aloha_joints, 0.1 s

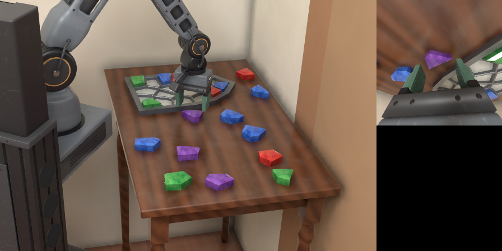R joints 42 30 117 0 33 136, 360 -268 828, 0 -1 -100, -5 100 -1, 67. Torso joints 460. Base. Camera -1126 -833 1680, 81 31 -50, 38 -93 3
[0.728, 0.519, 2.043, -0.004, 0.573, 2.365, 0.71, 0.460, 0.000, 0.000, 0.000]

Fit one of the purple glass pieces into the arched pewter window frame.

[0.728, 0.525, 2.042, -0.005, 0.567, 2.366, 0.71, 0.460, 0.000, 0.000, 0.000]
